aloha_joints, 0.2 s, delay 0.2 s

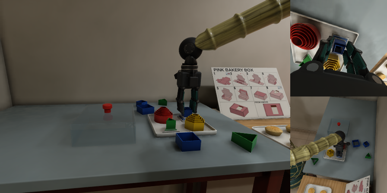R joints 136 45 35 108 -64 -66 60, 708 -306 57, 0 -1 -100, -31 -95 1, 40. Torso joints 522. Camera 234 107 233, 88 -42 -21, -42 -91 1
[2.376, 0.786, 0.612, 1.887, -1.120, -1.146, 1.043, 0.36, 0.522]

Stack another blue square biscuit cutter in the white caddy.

[2.400, 0.781, 0.621, 1.870, -1.091, -1.177, 1.008, 0.36, 0.522]
